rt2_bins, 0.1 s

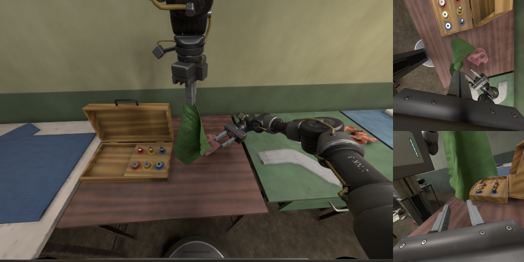R 540 -115 149, -57 82 -9, 82 57 0, 39. L 501 17 403, 0 0 -100, 90 -44 0, 2. Base. Head 0 45. Camera 132 0 631, 71 0 -71, 0 -100 0

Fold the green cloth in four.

0 128 128 128 128 128 128 165 128 128 128 128 128 128 255 128 128 128 128 128
